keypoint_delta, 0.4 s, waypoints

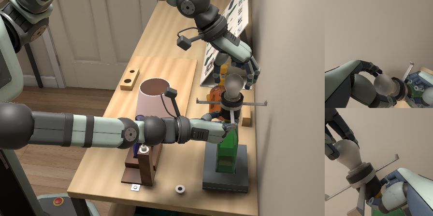R 135 557 624, 66 21 73, 74 1 -67, 16, tips 13 20 104, 12 58 105, 6 38 52, -9 37 46. L 137 451 626, 0 100 -1, -95 1 32, 57, tips 13 -5 105, 20 -73 105, 5 -75 105, -8 -34 51. Base. Camera 1545, -3 64 77, 100 5 0

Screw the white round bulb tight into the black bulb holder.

R500500500512501489489500510t501521494i504479493m500500501r500500501 L502501501505499434498499566t500501500i500499500m500500500r500500504 B500500500
